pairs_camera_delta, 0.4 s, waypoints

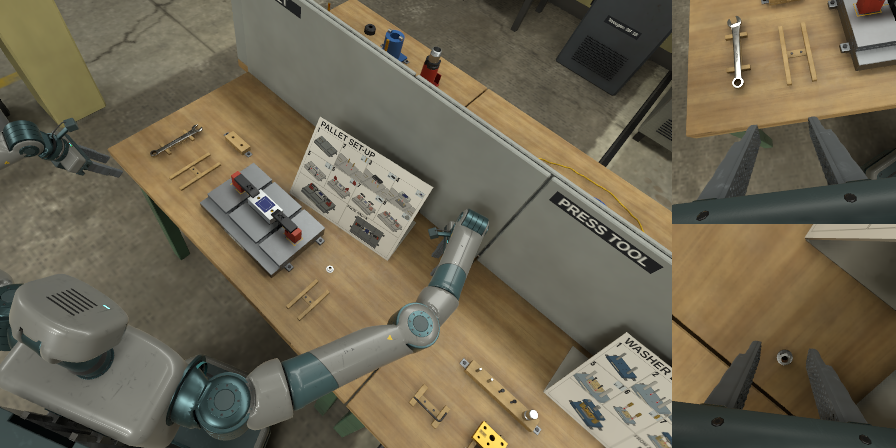R 319 128 1331, -16 48 86, 17 -84 51, 56. L -676 -174 1248, 29 12 95, 70 65 -29, 60. Base. Camera 1239, 10 -50 -86

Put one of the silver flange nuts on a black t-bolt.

R: position x=+19 y=+5 z=+21 rotation rx=+0.1 ry=+0.5 rz=-6.8 | L: position x=+0 y=+0 z=+0 rotation rx=+0.0 ry=+0.1 rz=+0.0 | base forward=+0 left=+0 turn_left=+0.0
